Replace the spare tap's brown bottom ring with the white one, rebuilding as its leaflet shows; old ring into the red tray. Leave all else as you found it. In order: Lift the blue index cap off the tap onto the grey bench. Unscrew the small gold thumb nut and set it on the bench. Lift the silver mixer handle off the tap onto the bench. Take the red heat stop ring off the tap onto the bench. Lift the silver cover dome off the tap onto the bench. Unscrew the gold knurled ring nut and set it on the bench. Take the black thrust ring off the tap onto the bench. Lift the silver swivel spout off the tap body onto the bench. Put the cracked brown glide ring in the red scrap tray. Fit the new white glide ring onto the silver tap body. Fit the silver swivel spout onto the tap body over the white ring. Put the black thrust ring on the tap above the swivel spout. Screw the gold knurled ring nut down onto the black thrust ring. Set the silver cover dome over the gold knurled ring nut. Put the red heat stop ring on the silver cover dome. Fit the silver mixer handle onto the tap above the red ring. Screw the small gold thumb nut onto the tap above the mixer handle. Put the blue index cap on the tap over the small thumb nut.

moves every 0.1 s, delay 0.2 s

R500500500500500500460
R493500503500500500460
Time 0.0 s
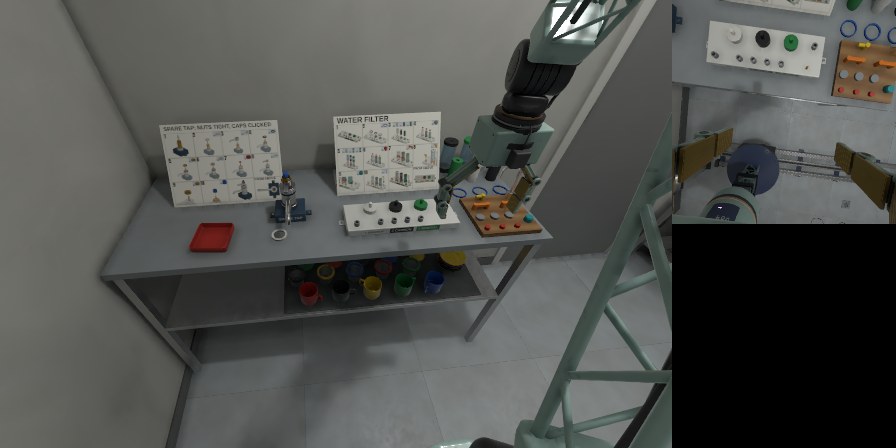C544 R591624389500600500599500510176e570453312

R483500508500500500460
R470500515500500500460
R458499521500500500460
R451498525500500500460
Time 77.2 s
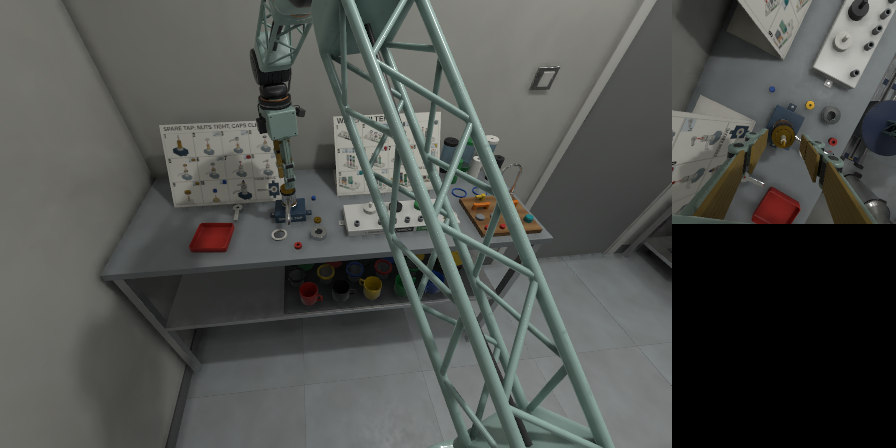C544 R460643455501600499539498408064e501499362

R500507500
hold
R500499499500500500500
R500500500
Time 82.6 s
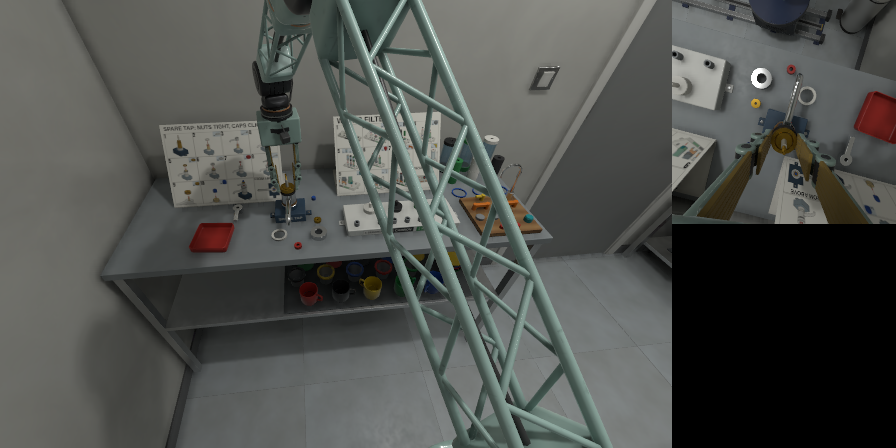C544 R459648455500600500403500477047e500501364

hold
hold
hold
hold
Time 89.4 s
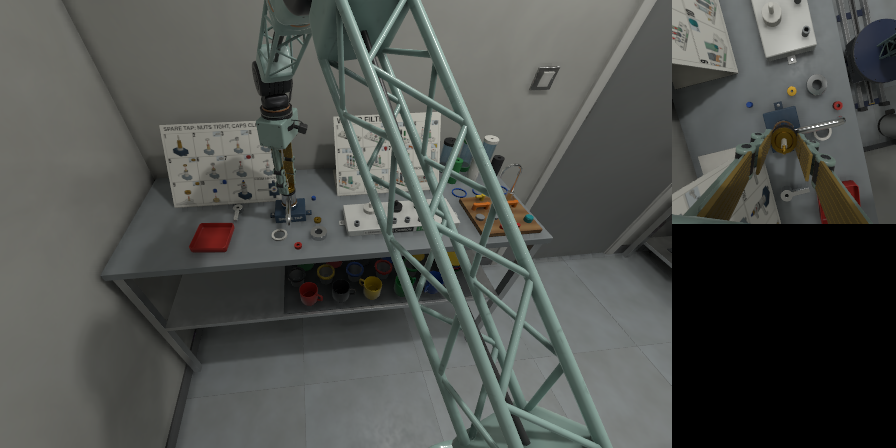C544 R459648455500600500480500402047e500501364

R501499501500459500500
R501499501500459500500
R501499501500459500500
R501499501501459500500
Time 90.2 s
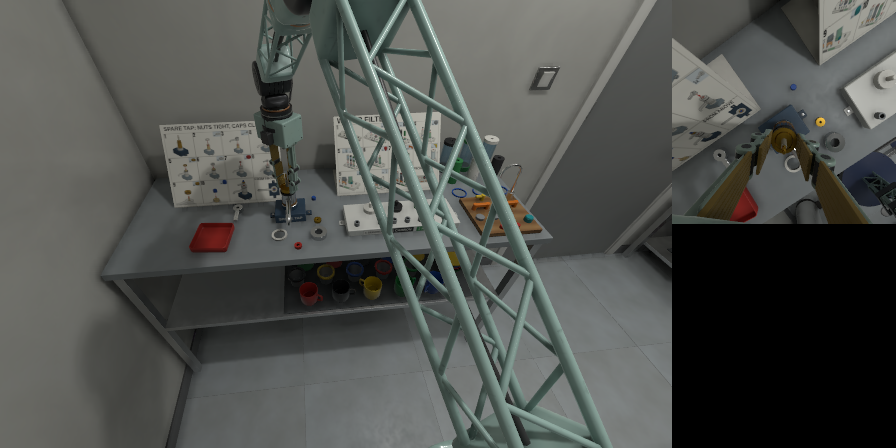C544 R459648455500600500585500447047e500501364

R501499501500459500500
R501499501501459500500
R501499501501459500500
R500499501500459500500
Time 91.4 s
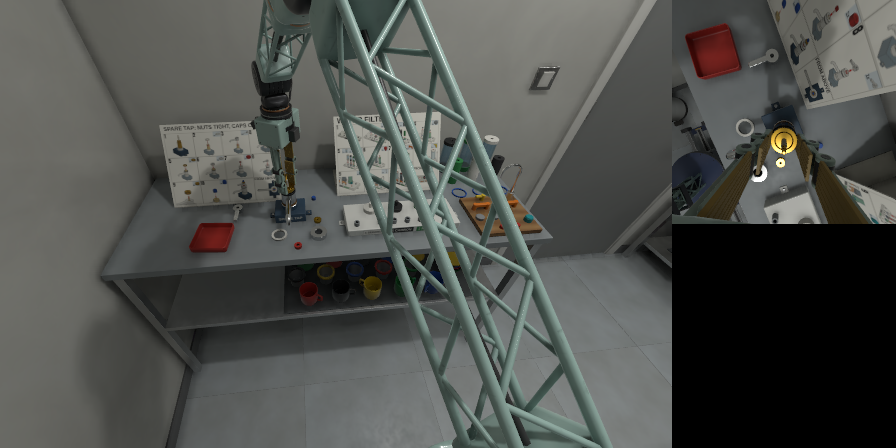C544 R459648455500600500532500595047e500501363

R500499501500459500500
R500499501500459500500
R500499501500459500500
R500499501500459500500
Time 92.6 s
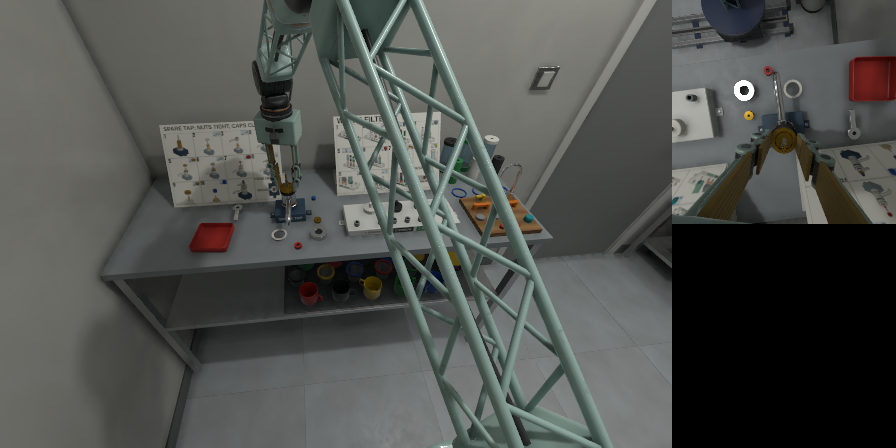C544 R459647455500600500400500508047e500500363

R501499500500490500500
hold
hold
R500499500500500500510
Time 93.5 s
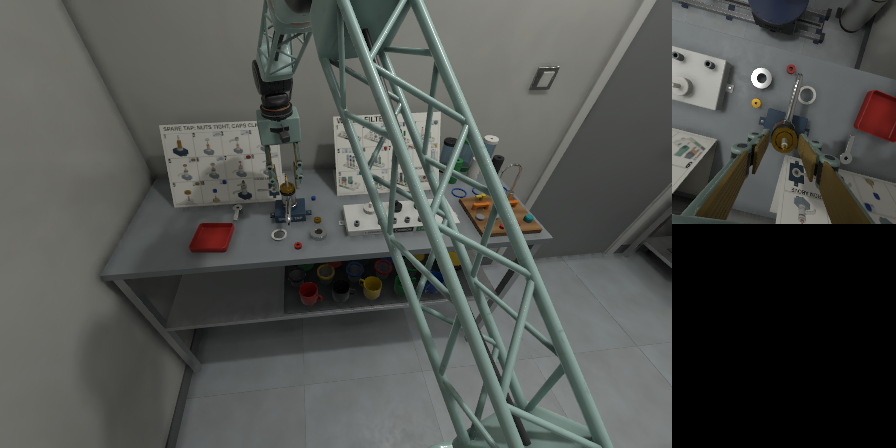C544 R459647455500600500403500478056e500500363

R500500500500536500500
R500500500500541500500
R500500500500541500500
R500500500500541500500
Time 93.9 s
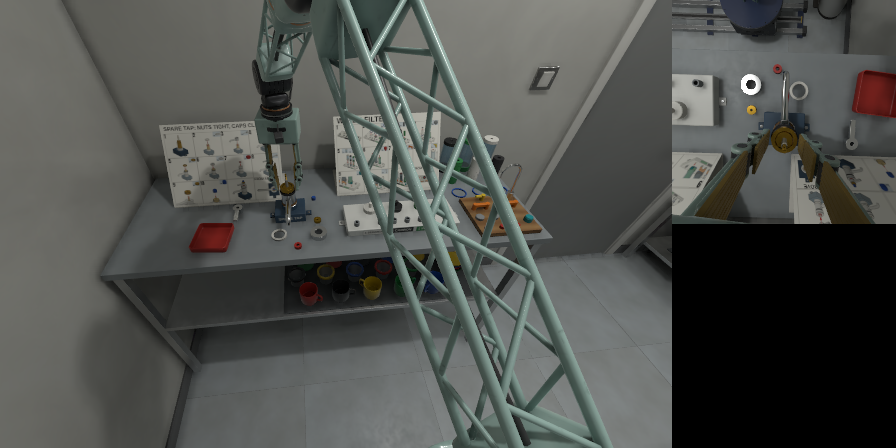C544 R460647455500600500400500507056e500500363

R500501500500541500500
R500500500500541500500
R500500500500541500500
R500500500500540500500
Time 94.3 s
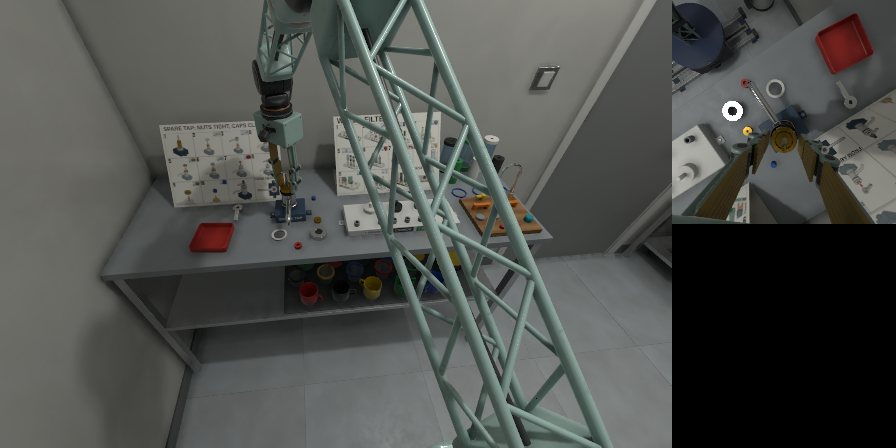C544 R460647455500600500422500563056e500500363

R500500500500541500500
R500500500500541500500
R500500500500541500500
R500500500500541500500
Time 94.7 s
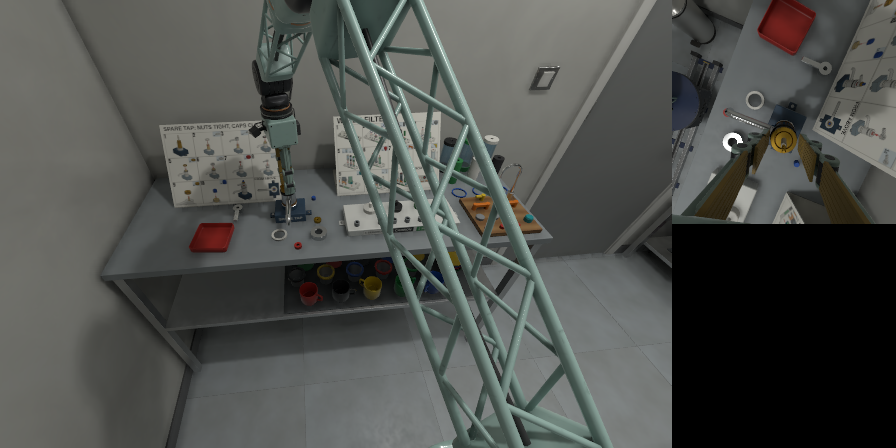C544 R460647455500600500471500596056e500500363

R500500500500541500500
R500500500500541500500
R500500500500540500500
R500500500500541500500
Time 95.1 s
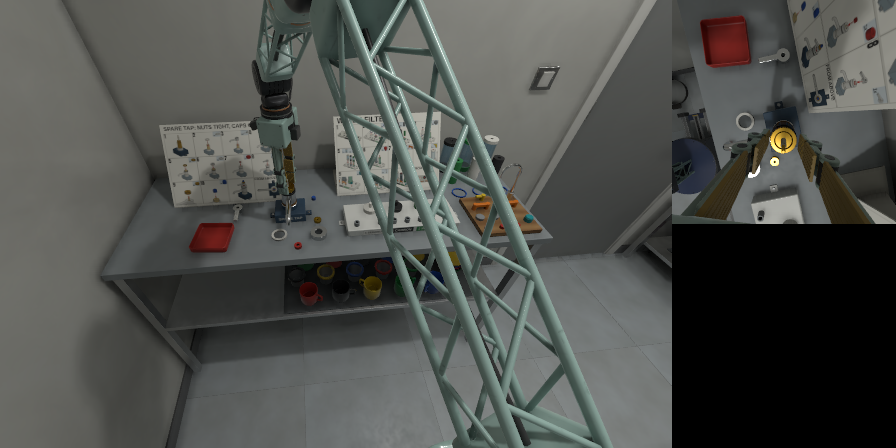C544 R460647455500600500531500595056e500500363

R500500500500541500500
R500501500500541500500
R500501500500540500500
R500500500500541500500
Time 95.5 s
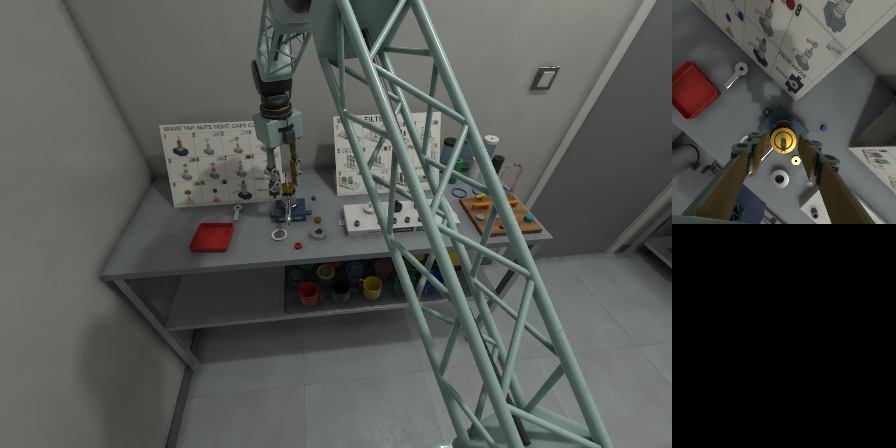C544 R460647455500600500580500560056e500500363

R500500500500541501500
R500500500500541501500
R500500500500541500500
R500500500500540500500
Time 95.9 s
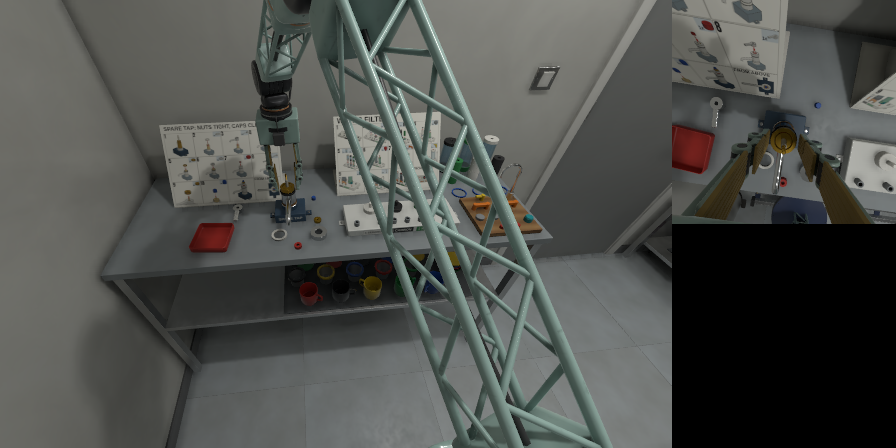C544 R460647455500600500600500505056e500501363

R500500500500540500500
R500500500500541500500
R499500500500541500500
R500500500500541500500
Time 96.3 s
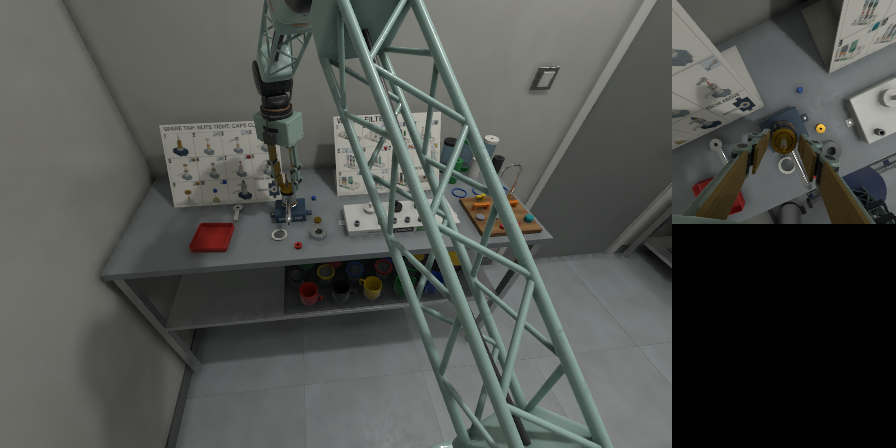C544 R460647455500600500585500448056e500500363

R500500500500541500500
R500500500500541500500
R500500500500541500500
R500500500500541500500
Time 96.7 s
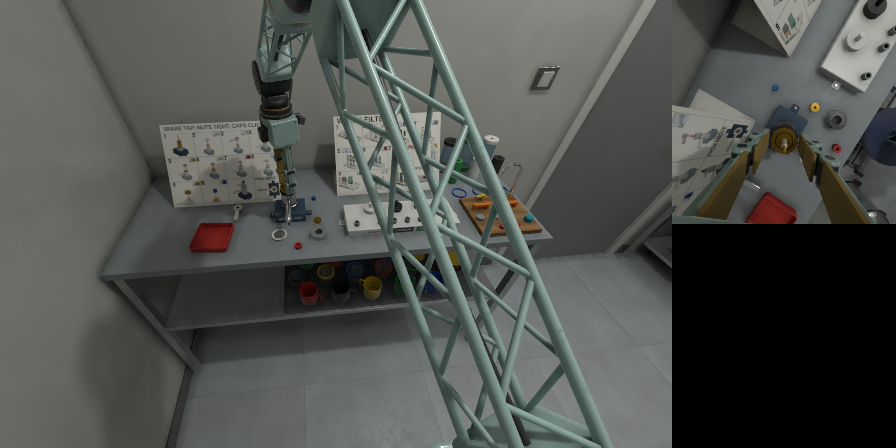C544 R460647455500600500540500408056e500501363

R500500500500540500500
R500501500500540500500
R500500500500541500500
R500500500500541500500
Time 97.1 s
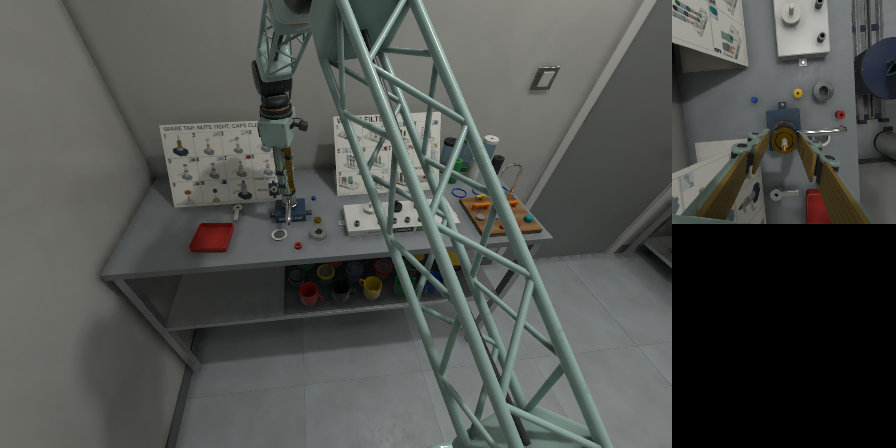C544 R459647455500600500481500402056e500501363

R500500500500541500500
R500500500500535500500
R500500500500519500500
hold
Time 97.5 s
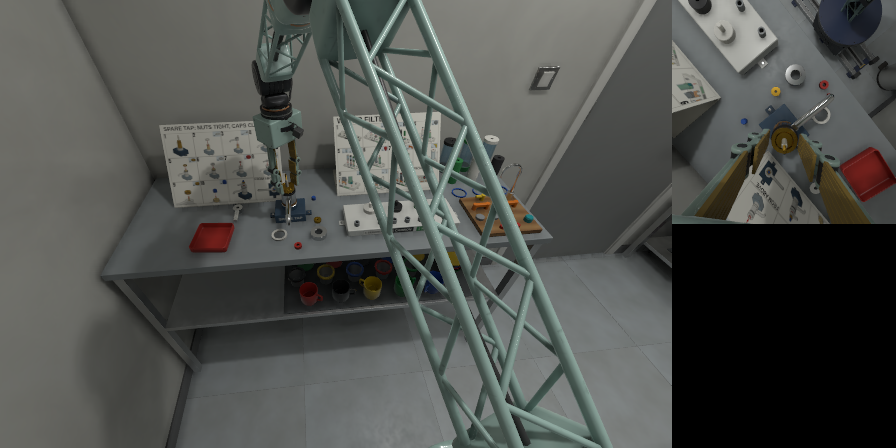C544 R460647455500600500429500430056e500501364

hold
R500500500500499500460
R500500500500500500460
R500500500500500500460
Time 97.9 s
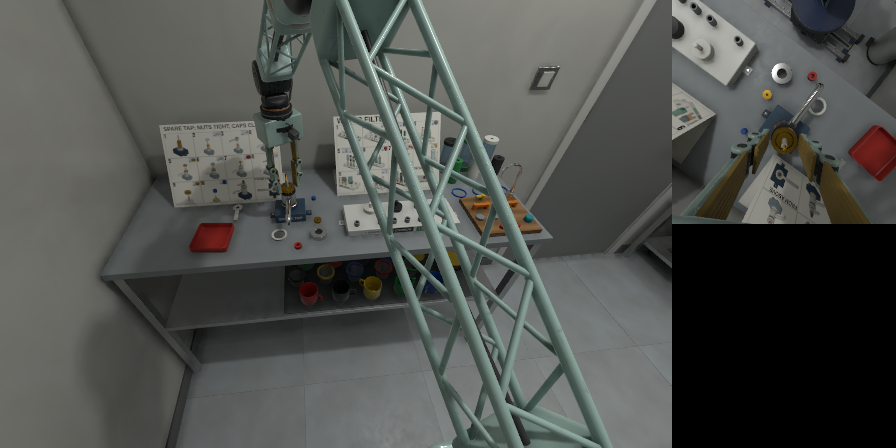C544 R460647455500600500418500443056e500501364

R500500500500500500460
R500500500500500500490
R500500500500500500490
R501500500500500500490
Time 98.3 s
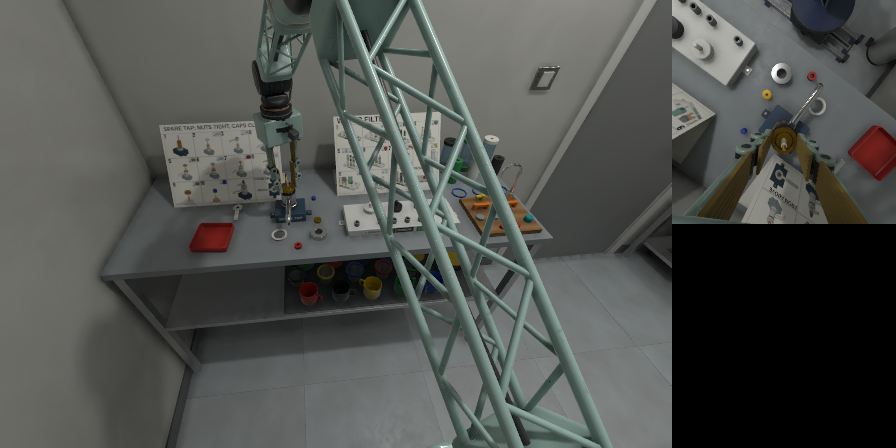C544 R459647455500600500418500443047e500501364

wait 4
R500500500500483500500
R500500500500466500500
R501500500500459500500
R501500500500459500500
R501500500500459500500
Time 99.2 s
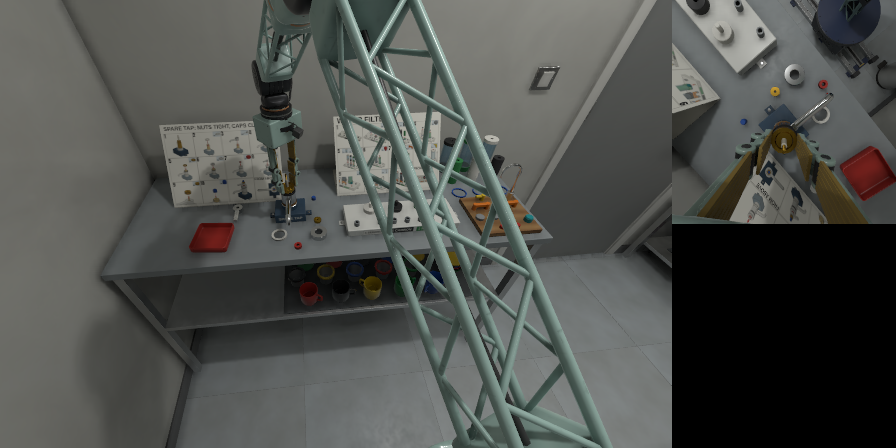C544 R459647455500600500440500420047e500501364

R501500500500459500500
R501500500500459500500
R501500501500459500500
R501500501500459500500
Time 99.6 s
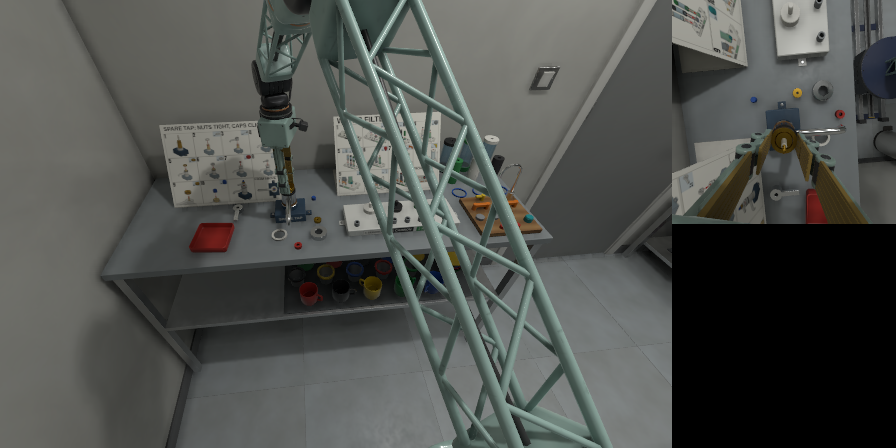C544 R459647455500600500495500400047e500501363

R501500501500459500500
R501499501500459500500
R501499501500459500500
R501499501500459500500
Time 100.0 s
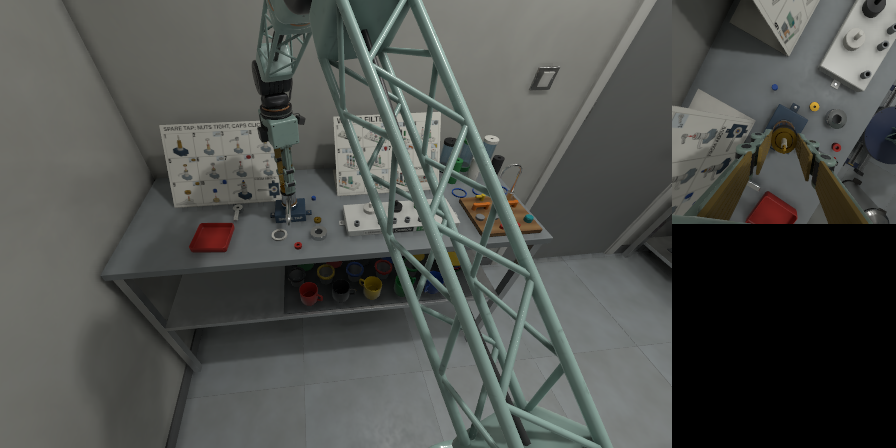C544 R459647455500600500553500415047e500501363

R501499501500459500500
R501499501501459500500
R501499501501459500500
R500499501500459500500
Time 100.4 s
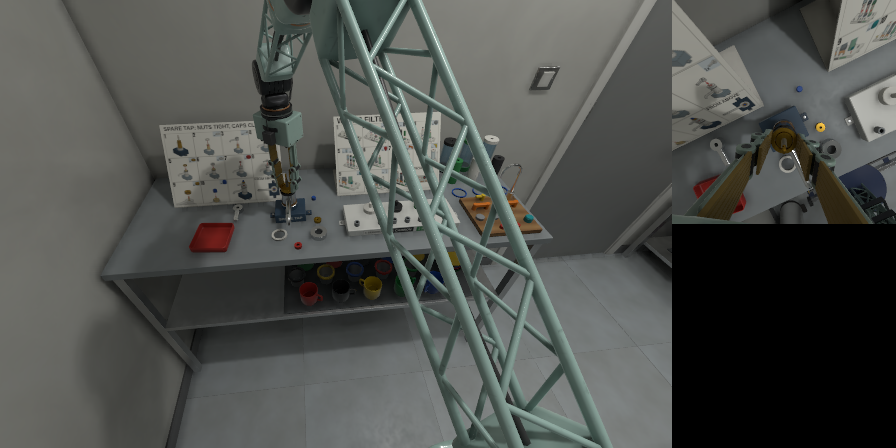C544 R459647455500600499592500460047e500501364

R500499501500459500500
R501499501500459500500
R501499501501459500500
R501499501500459500500
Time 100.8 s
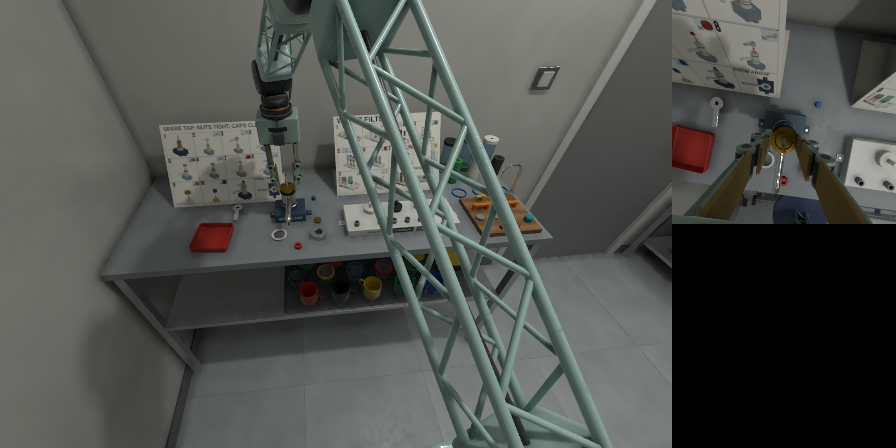C544 R459647455500600499598500519047e500501364

R500499501500459500500
R500499501500459500500
R500499501500459501500
R501499501500459501500
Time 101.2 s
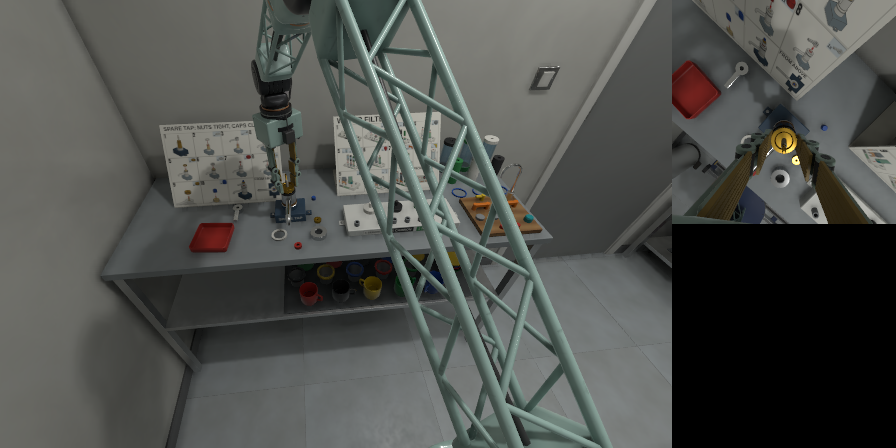C544 R459647455501600500570500572047e500501363

R501499501500459501500
R500499501500459500500
R500499501500459499500
R500499501500459500500
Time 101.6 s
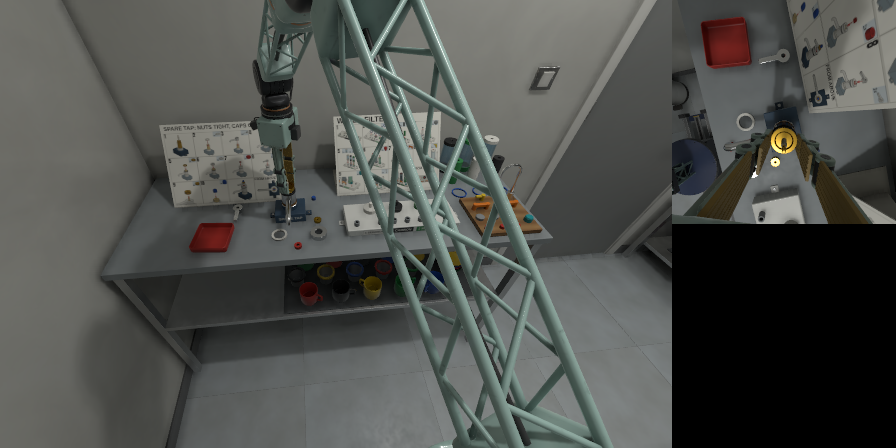C544 R460647455500600500517500599047e501500363

R500499501500459500500
R500499501500459500500
R500499500500459500500
R500499500500459500500
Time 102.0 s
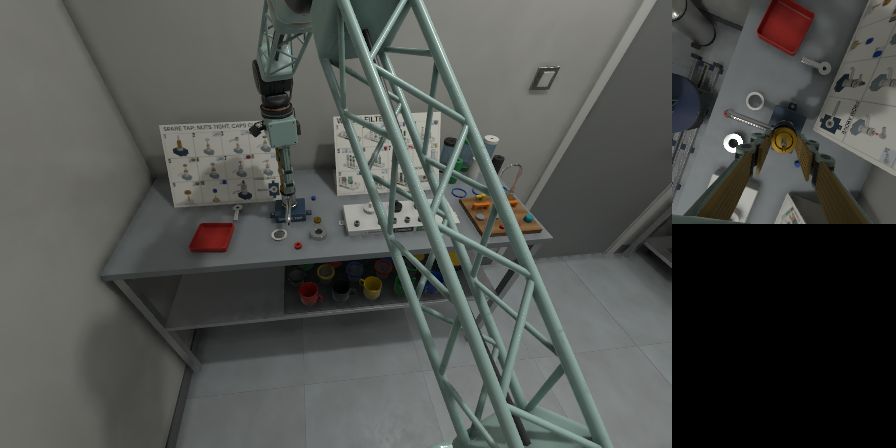C544 R459647455500600500458500591047e500501363

R500499500501459500500
R500499500501459500500
R500499500500459500500
R500498500500459500500
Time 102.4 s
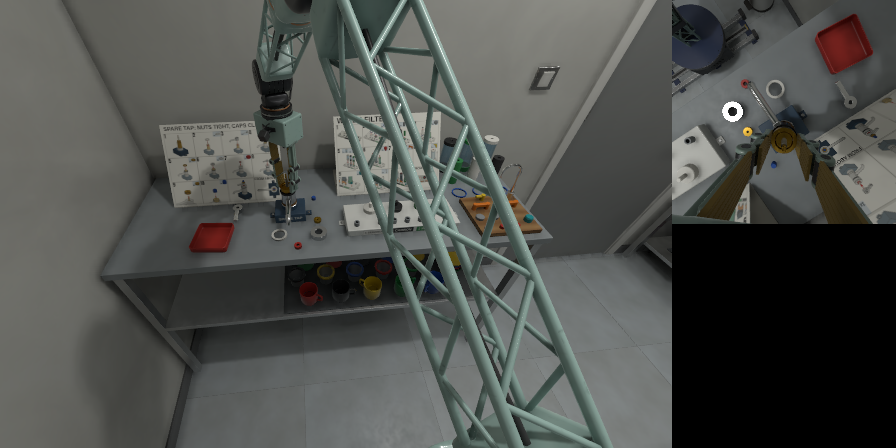C544 R459647455500600500414500551047e500500363

R500498500500459500500
R501498500500461500500
R501498500500474500500
hold
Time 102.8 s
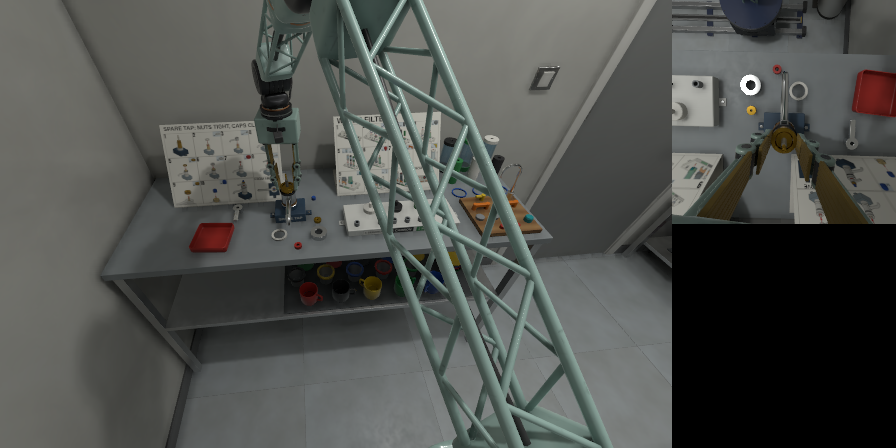C544 R459647455500600500400500493047e500500363

hold
R500499500500500500500
hold
R500499500500500500510
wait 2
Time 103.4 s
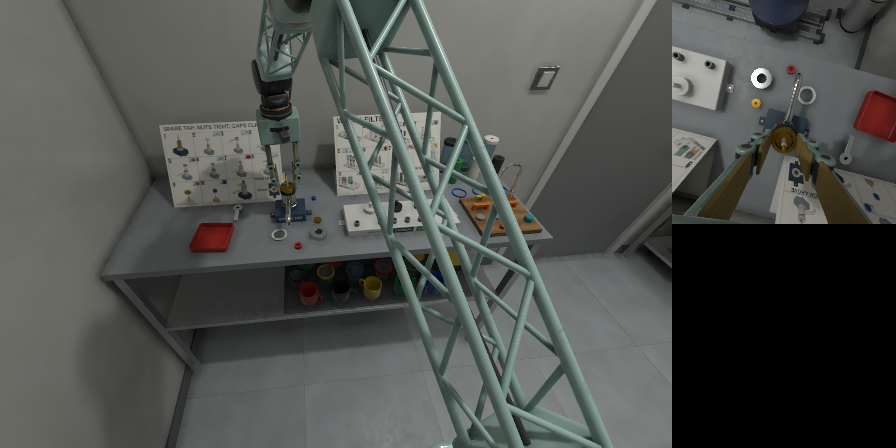C544 R459647455500600500403500477047e500500363

hold
R500500500500502500500
R500500500500515500500
R500500500500531500500
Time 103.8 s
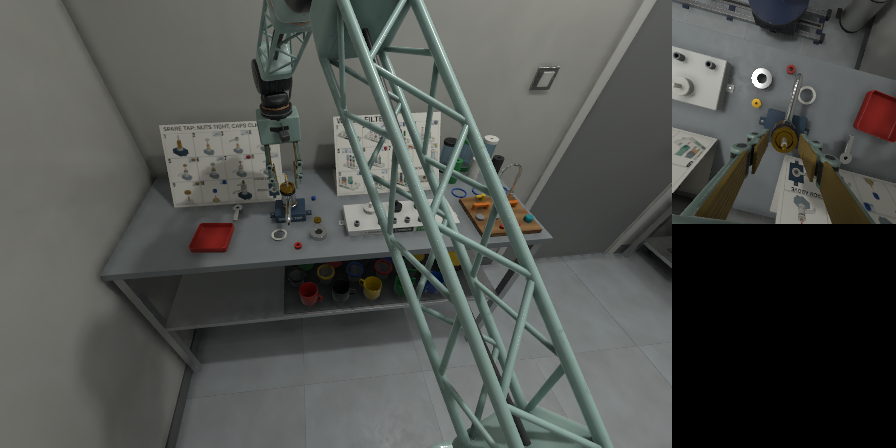C544 R459647455500600500403500478057e500500363

R500500500500540500500
R500500500500542500500
R500500500500541500500
R500500500500541500500
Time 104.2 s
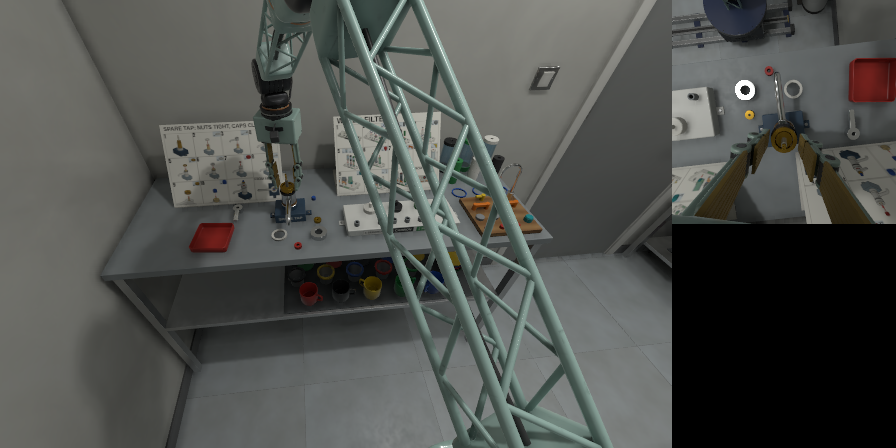C544 R459647455500600500402500522057e500500363

R500501500500542500500
R500500500500542500500
R500500500500541500500
R500500500500541500500
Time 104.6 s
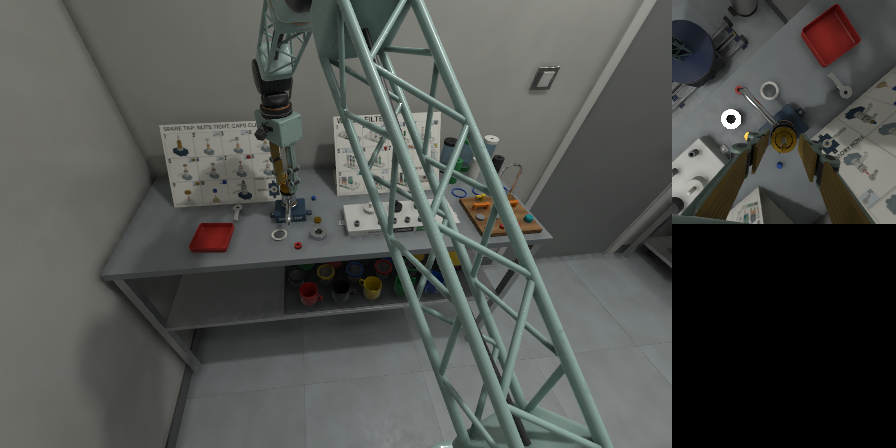C544 R459647455500600500433500574057e500500363

R500500500500541500500
R500500500500541500500
R500500500500541500500
R500501500500541500500
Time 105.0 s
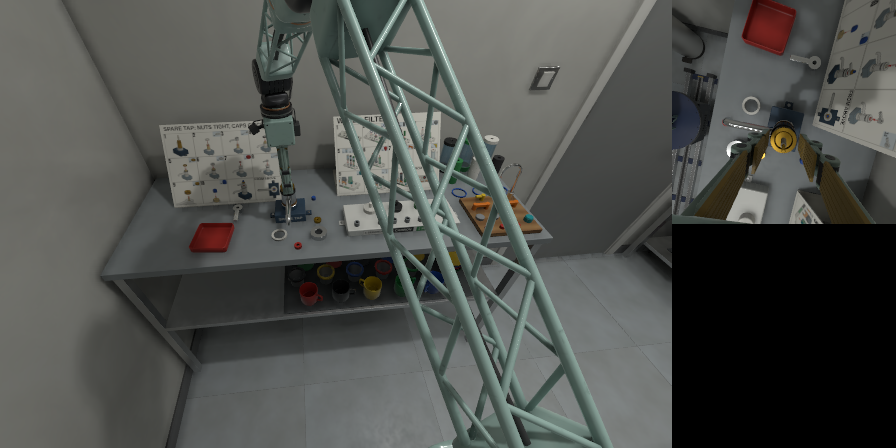C544 R460647455500600500487500599057e500500363

R500501500500541500500
R500500500500541500500
R500500500500541500500
R500500500500541500500
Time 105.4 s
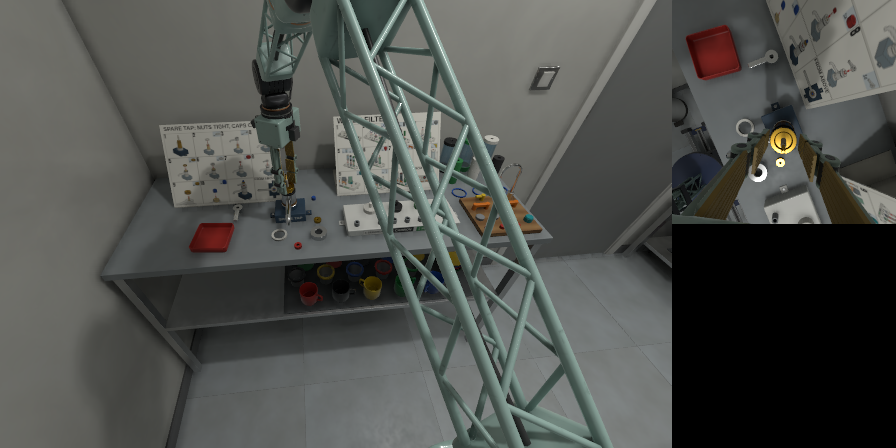C544 R460647455500600500546500589057e500500363

R500500500500541500500
R500500500500541500500
R500500500500541500500
R500500500500542500500
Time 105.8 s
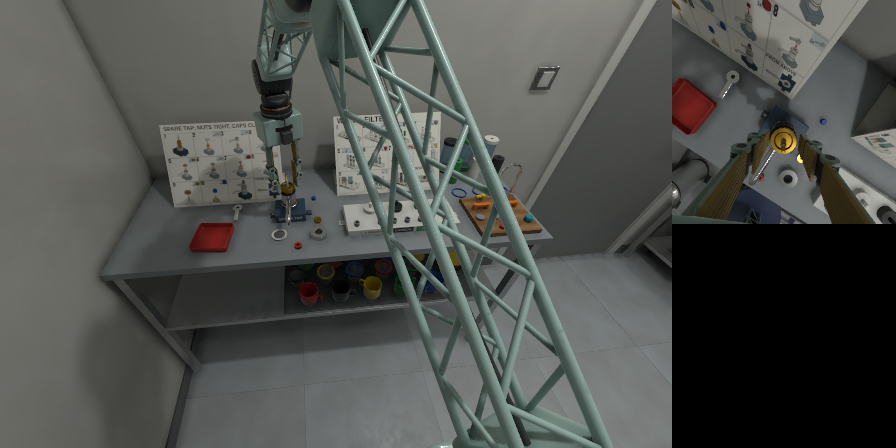C544 R460647455500600500588500547057e500500363

R500500500500541500500
R500500500500541500500
R500500500500541500500
R500500500500541500500
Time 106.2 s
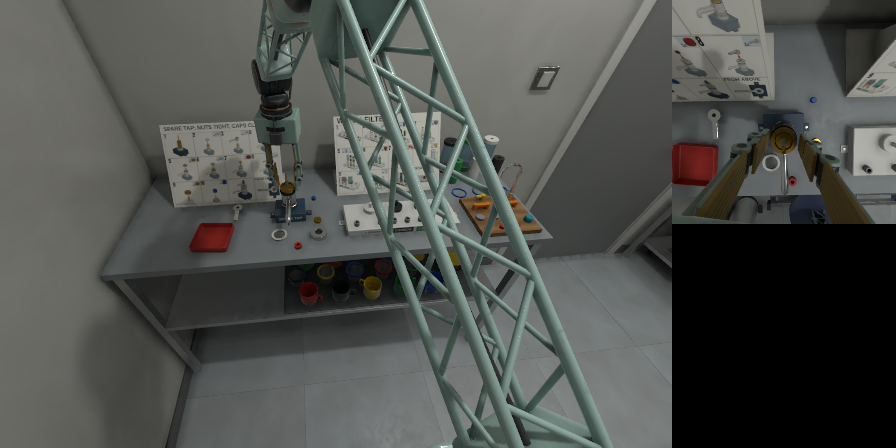C544 R460647455500600500599500488057e500500363

R500500500500541500500
R500500500500541500500
R500500500500541500500
R500500500500541500500
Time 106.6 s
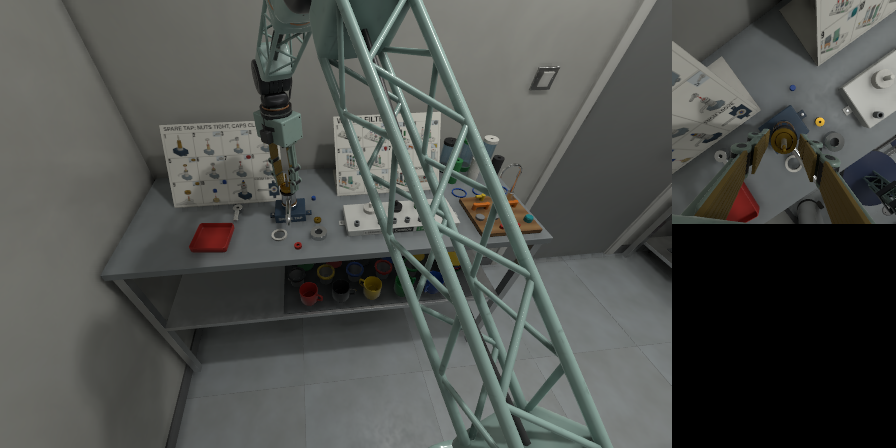C544 R460647455500600500574500433057e500500363

R500501500500542500500
R500501500500541500500
R500500500500529500500
R500500500500512500500
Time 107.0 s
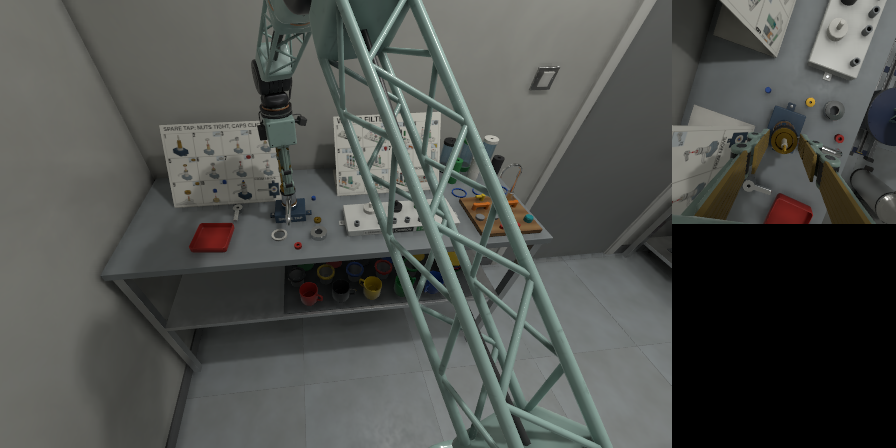C544 R460647455500600500523500403057e500501363

hold
R500500500500500500460
R500500500500500500460
R500499500500500500460
R500500500500500500460
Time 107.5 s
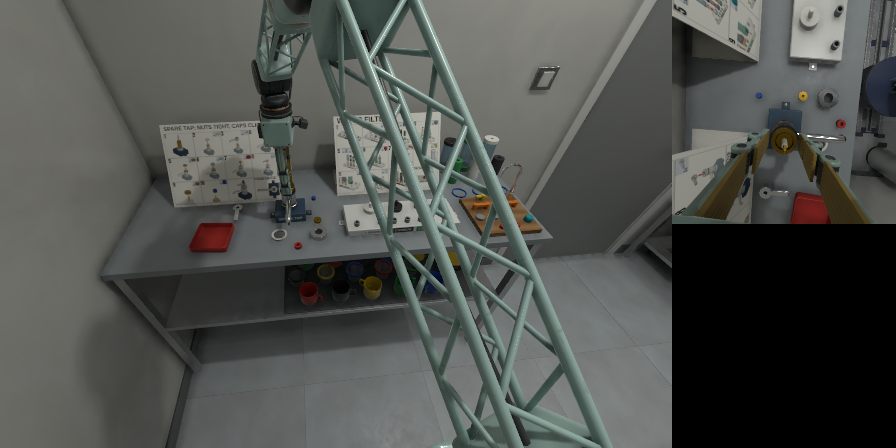C544 R460647455500600500504500400057e500501364

R500500500501500500490
R500500500501500500490
R500500500500499500490
hold
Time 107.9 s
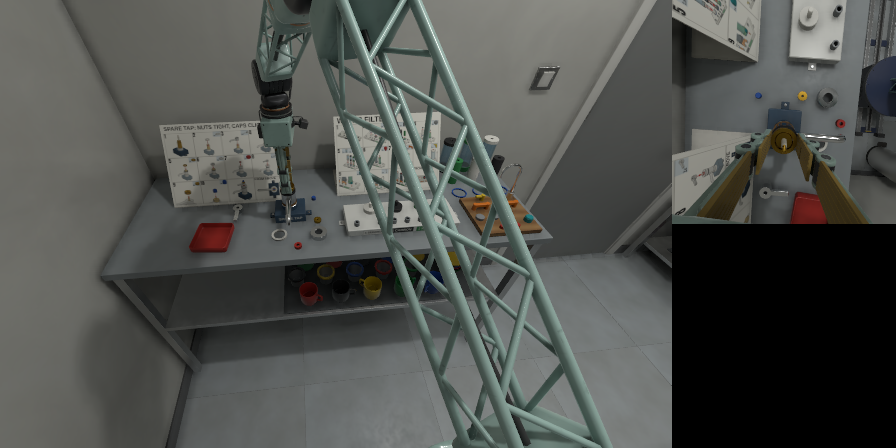C544 R460647455500600500504500400048e500501363

hold
hold
hold
R500500501500484500500
R500499501500468501500
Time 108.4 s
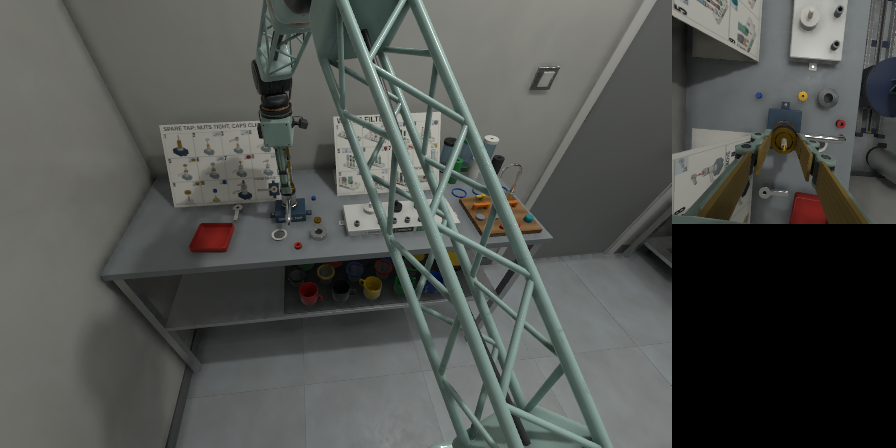C544 R460647455500600500505500400048e500501363

R500499500500461501500
R500499500500460500500
R500499500501460499500
R500499500501460500500
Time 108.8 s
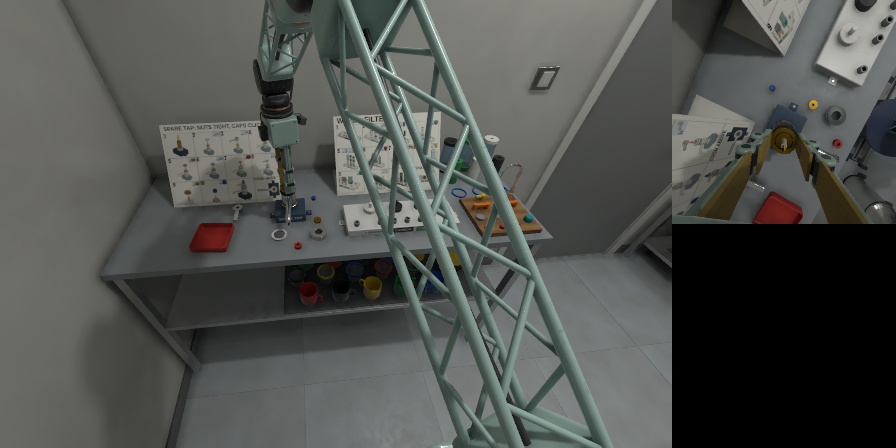C544 R459647455499600499547500412048e501500363

R500499500500460500500
R500499500500460500500
R500499500500460500500
R500499500500460500500
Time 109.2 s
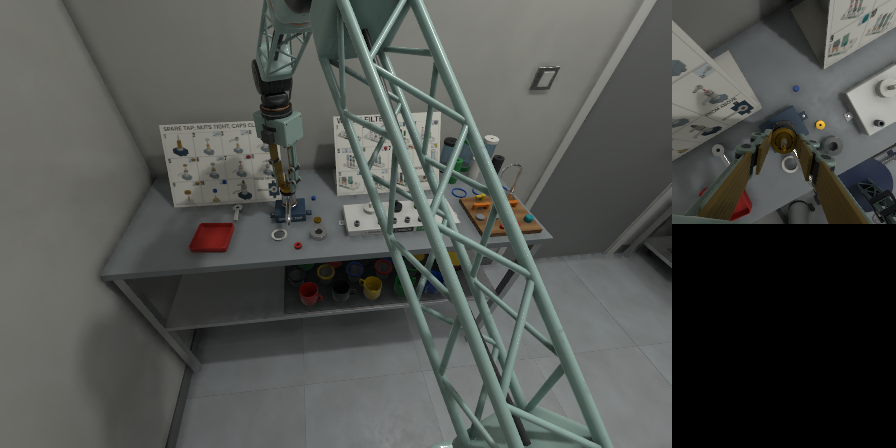C544 R459647455500600500588500453048e500500363

R500499500500460500500
R500498500500460500500
R501498500500460500500
R501498500500461500500
